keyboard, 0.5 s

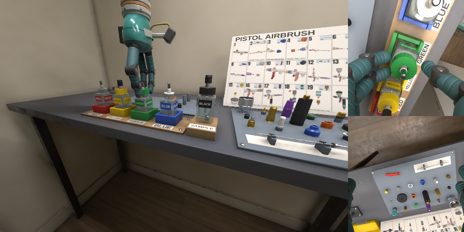R 245 -138 55, 0 100 0, -83 0 56, 126, tips 0 -75 146, 12 74 147, -12 74 147. L -81 38 304, -1 100 -1, -10 -1 -100, 38, tips 0 28 146, 12 -27 146, -12 -27 146. Base. Head 34 20. Camera 121, 0 35 94, 100 0 0

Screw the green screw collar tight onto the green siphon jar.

L> d2 w2 i1 q63
